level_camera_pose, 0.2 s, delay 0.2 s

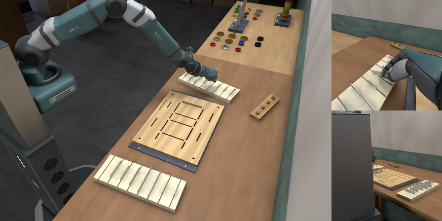R 221 700 1022, 24 81 53, 92 -1 -39, 0, tips 14 41 124, 17 53 126, 7 43 68. Base. Camera 769, 0 66 75, 100 0 0
R555675505524581553592499461000t500500500i500500500m500500500 B500500500

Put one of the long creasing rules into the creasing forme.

R538672490525582551590500455000t502510496i502488495m500500496
